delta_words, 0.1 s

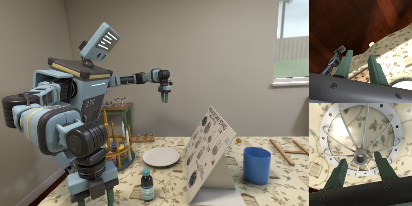R -170 354 367, -1 100 0, 85 1 52, 56. L 65 237 1277, -2 100 2, 55 3 -84, 32. Base. Camera 470, -1 19 98, 100 6 0

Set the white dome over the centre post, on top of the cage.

R left 1 down 16 near 1 tipaway 0 L right 0 B500500500
